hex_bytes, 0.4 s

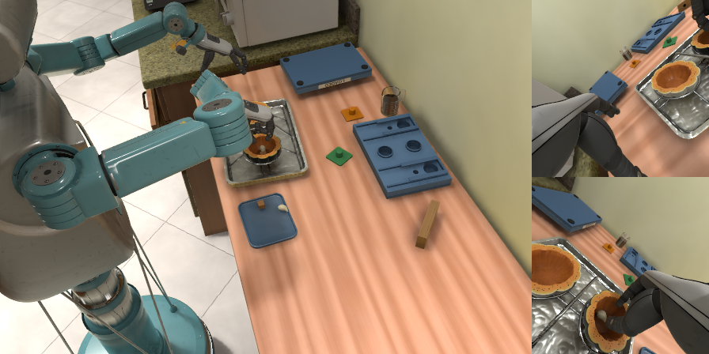R -94 885 982, 0 100 1, 99 0 14, 11, tips 15 30 125, 15 67 125, 6 44 63. L -205 868 1264, 0 100 0, -98 0 -18, 96, tips 15 17 120, 21 -107 124, 4 -111 123. Base. Camera 969, -6 72 69, 100 9 0

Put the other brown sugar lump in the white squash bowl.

3F576675980C7E6706E2B8008008008008008008007FE845800800800800800800000800800800800800800800800800800800800
